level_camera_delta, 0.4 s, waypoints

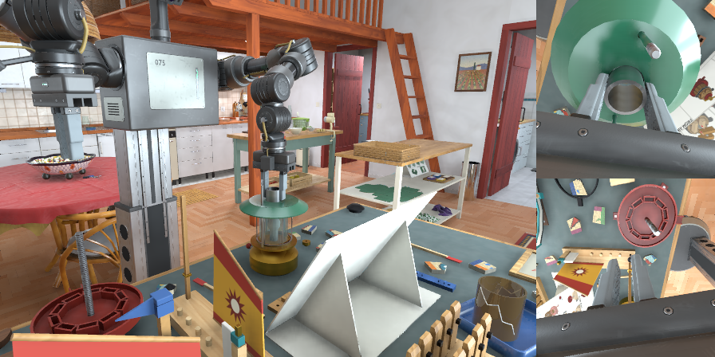R -325 89 547, 0 100 0, -83 0 56, 15. L 15 270 906, 0 100 0, 86 0 -51, 43. Base. Camera 490, 0 24 97, 100 0 0

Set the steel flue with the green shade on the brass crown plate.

R500500500 L500502501500500500517 B500500500
